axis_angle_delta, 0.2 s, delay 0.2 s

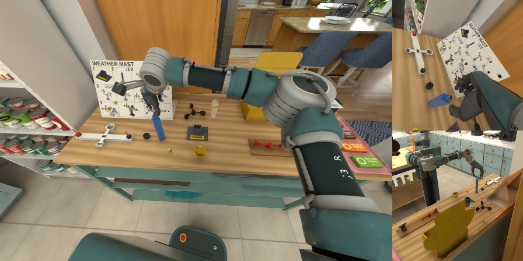R 483 275 195, 1 -2 -100, 63 78 -1, 39, tips 15 20 124, 21 74 126, 4 74 125, -12 75 122, -28 76 109. Base. Head 14 50. Camera 129 18 540, 63 15 -76, 23 -97 0

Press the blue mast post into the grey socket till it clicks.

position: -0.6 0.7 -4.4; rotation: 0.95 0.32 -0.03 1.8; gripper: 3.6; thumb: 0.0 0.2 0.0; index: 0.0 -0.3 0.0; middle: 0.0 -0.2 0.0; ring: 0.0 -0.3 0.0; little: 0.0 -0.2 0.0
